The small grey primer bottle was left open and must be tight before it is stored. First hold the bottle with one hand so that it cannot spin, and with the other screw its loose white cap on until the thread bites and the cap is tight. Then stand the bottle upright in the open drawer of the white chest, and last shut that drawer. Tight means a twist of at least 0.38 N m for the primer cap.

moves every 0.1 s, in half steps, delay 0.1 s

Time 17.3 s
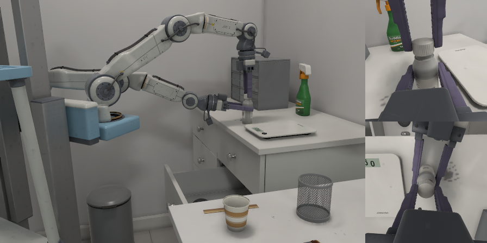C514 R565561581503600500490500599029e495494552 L569573580599517502502500400040e436540577

R500506500502608502500
R500506500502624500500
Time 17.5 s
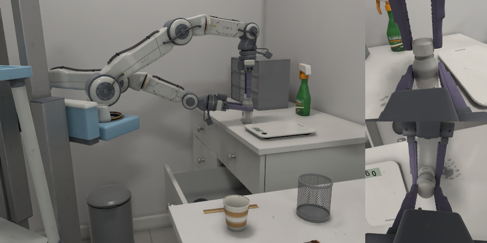C514 R565561581501600500511500599029e496496553 L569573580599516502502500400040e436540577

R500506500502630500500
R500506500502630500500
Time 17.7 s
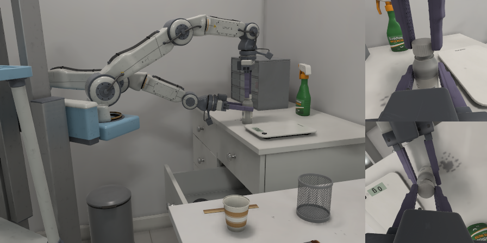C514 R565561580501600499545500590029e496496553 L569573580599516502502501400040e436540577

R500504500502630500500
R500504500502630500500
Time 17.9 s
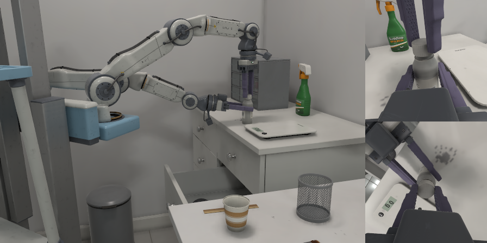C514 R565561580500600499575500566029e496496553 L569573580599516502502501400040e436540577

R500504500502630498500
R502504502502632498500
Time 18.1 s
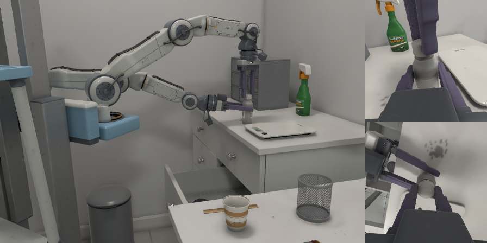C514 R564561580500600499594500534029e497496553 L569573580599516502502501400040e436540577

R502504502502632498500
R502504502502632498500
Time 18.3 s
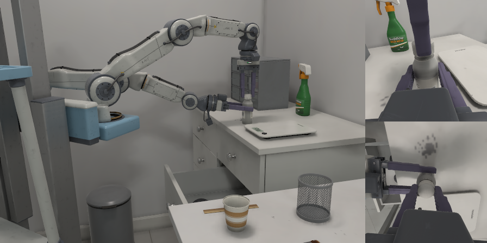C514 R564561580500600499600500496029e496496553 L569573580599516502502501400040e436540577

R502504500500630498500
R502504500500630498500
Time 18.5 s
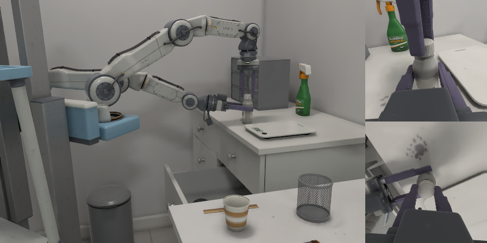C514 R564561580499600500591500459029e497496553 L569573581599516502502500400040e436540577

R502504500500630498500
R502504500500630498500
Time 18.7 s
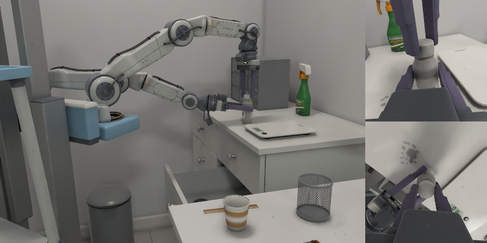C514 R564561581499600500569501428029e497496553 L569573581599516502502500400040e436540577

R502504500500632498500
R502504500500632498500
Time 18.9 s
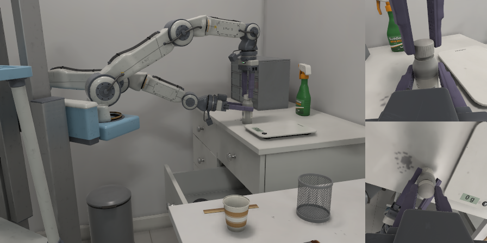C514 R564561581499600500538501407029e497496553 L569573581599516502502500400040e436540577

R502504500498632498500
R502504500498630498500
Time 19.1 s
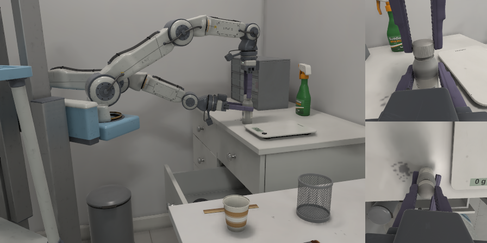C514 R564562581499600501500501400029e497496553 L569573581599516502502500400040e436540577

R502504500498630498500
R502504500500630498500
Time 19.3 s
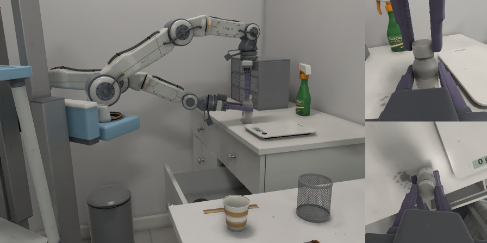C514 R564562581499600500462500407029e497496553 L569573581599516502502500400040e436540577

R502504498500630500500
R502504498500630500500
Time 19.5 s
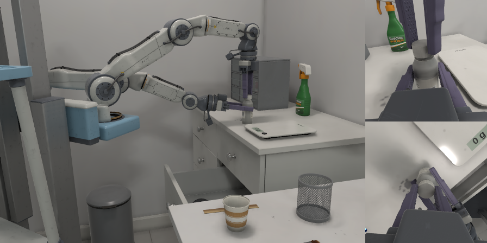C514 R564562581500600500431500428029e496496553 L569573581599516502502500400040e436540577

R502504498500628500500
R502504500498610500500
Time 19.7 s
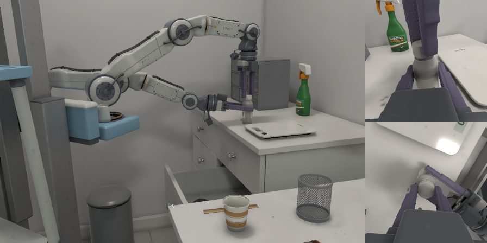C514 R564562581500600501409500458029e497496553 L569573580599516502502500400040e436540577

R500504500500584500500
R500502502500552500500
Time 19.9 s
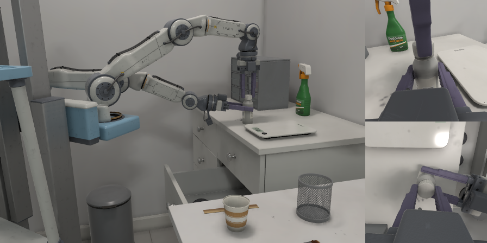C514 R565562580500600500400500491029e497496553 L569573580599516501501500400039e436540577

hold
hold
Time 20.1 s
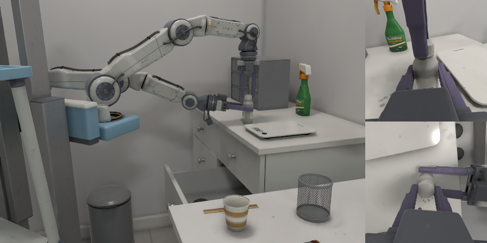C514 R565562580500600500400500508029e497496553 L569573580599516500500500400039e436540578

hold
hold
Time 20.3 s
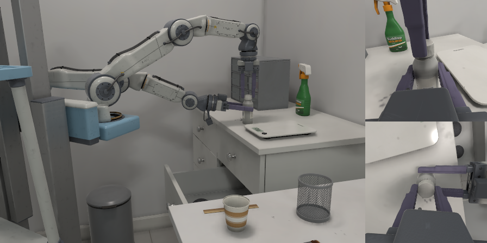C514 R565562580500600500401500512029e497496553 L569573580599516500500500400039e436540578

L499500504500496500531
hold
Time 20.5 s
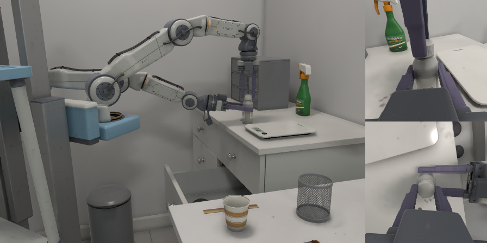C514 R565562581500600500401500512029e497496553 L569573580599516500500500400039e436540578

hold
hold
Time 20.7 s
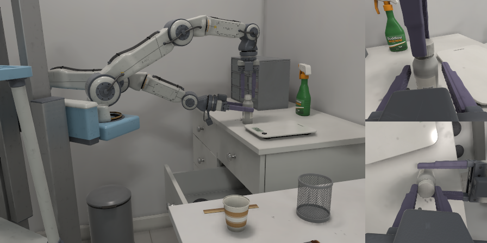C514 R565562581500600500401500514029e497496553 L569573580599516501501500400070e436540577

L492498501
L472496500499498504500
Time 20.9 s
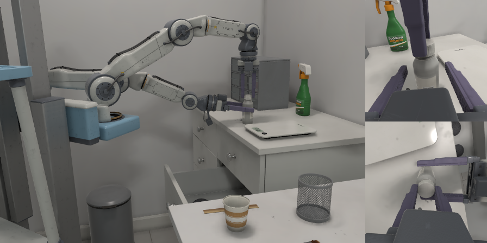C514 R565562581500600500401500514029e497496553 L569573580599516502502500400070e436540577

L452492500499498506500
L426488499499500510500
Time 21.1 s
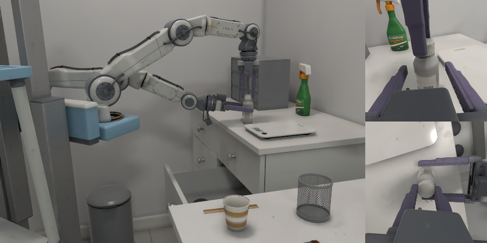C514 R565562581500600500401500514029e497496553 L567573580599517502502500400070e436536577

L405488498499500510500
R498488500500496500500 L387490498500500512500
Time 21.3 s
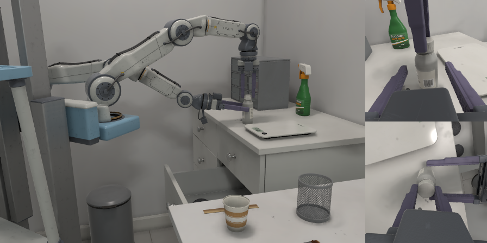C514 R565562581500600500401500514029e497496553 L562572580598519503503500400070e435525577

R498460500500490500500 L375498496500500516500
R486438484500480500500 L370510496500500518496
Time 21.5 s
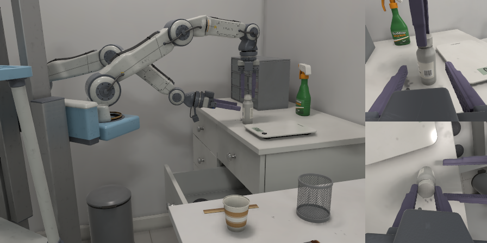C514 R565562581500600500401500514029e497496553 L553571580598522502503500400070e431513577

R465434455500470500500 L368528493499502520500
R443450424500464500500 L370548490499502520493
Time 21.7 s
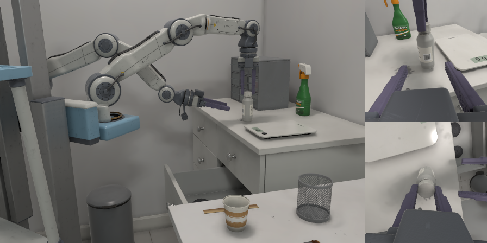C514 R564557580500600500400500509029e496495552 L542571580596527503503500400066e427503577

R425472406500460500500 L376564488499502520500
R416488397500460500500 L381576487499502520493
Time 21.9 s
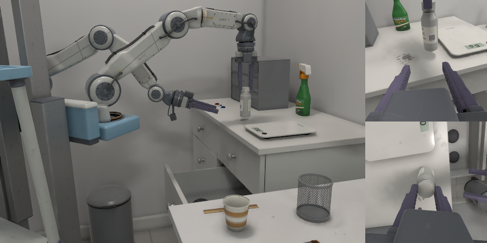C514 R560552575500600500400500498029e491487549 L530574579595532502502500400059e423497577

R415498394500458502500 L385582487499502522500
R413504394500458502500 L387584488499502522493
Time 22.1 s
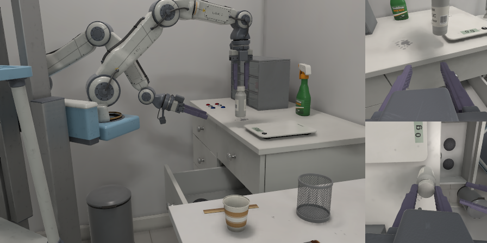C514 R551551564501600501401501483029e480474540 L518582578592539501501500400052e421494576

R415514394498458502500 L387582488499502522500
R416526397498458502500 L387584488499502520493
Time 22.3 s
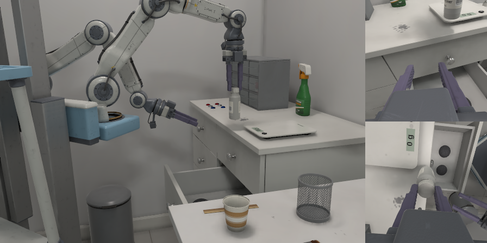C514 R546551557500600501403501474029e476472538 L510587577590544501501500400045e421493576

R420542399498458502500 L387584488501502520500
R423558406500460502500 L391588488502502518491
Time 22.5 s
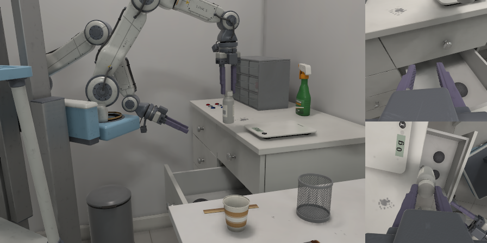C514 R539553548501600500407501462029e470467534 L500595576587549500500500400038e421494575

R428572412500460500500 L397594489500502518500
R436584419500458500500 L408602490500502518490
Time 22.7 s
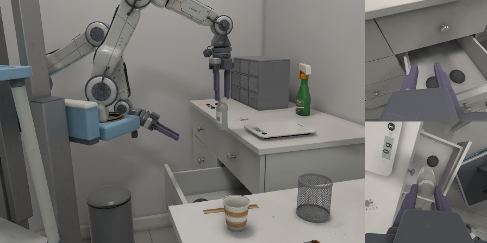C514 R532557539500600500413500451029e465465531 L491602575584554500500500400029e423496575

R441594426498458500500 L420612492500504516500
R448604435498458502500 L434620494500502514490
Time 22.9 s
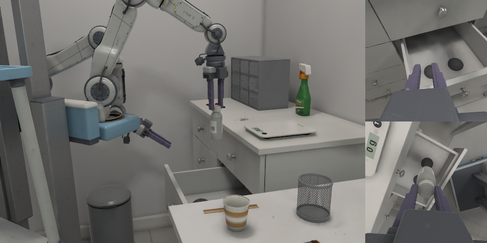C514 R527564532500600501419501441029e463464528 L482610574581558499499500400019e425500574

R453612444500458502500 L450628496501502510500
R461618455500458502500 L468626498499500508492
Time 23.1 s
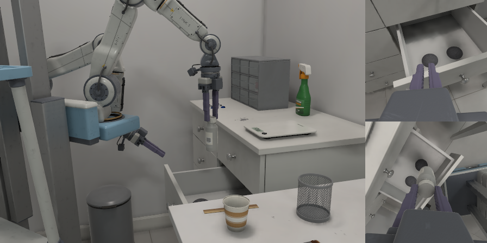C514 R522573526500600500427500431029e463464526 L476621573579562499498500400008e429508574

R470624464500458500500 L482620500
R479628475500458500500 L492592501500500502500
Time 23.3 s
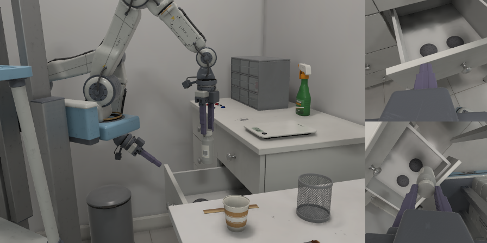C514 R518583521500600500436500423029e468466524 L473632573577564499498500400000e433518573

R488632484500460500500 L496554501
R493632491500460500500
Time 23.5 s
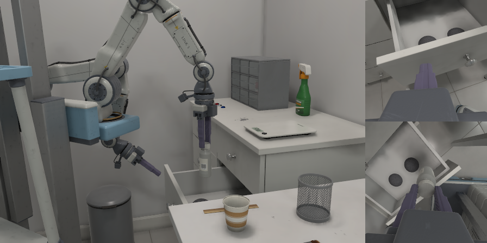C514 R516594519500600500446500416029e475470522 L472641573576564498498500400000e435527574

R497634496500458500500 L500504500
R498632498500458500500
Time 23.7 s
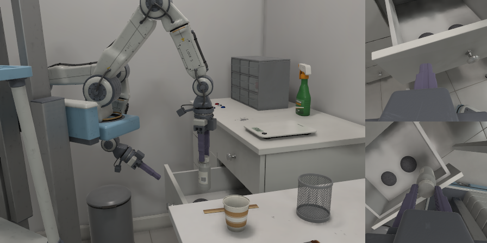C514 R516606518500600500457500410029e483476521 L472644573577564498498500400000e435530574

R500632500500458500500
R500616502500462498500
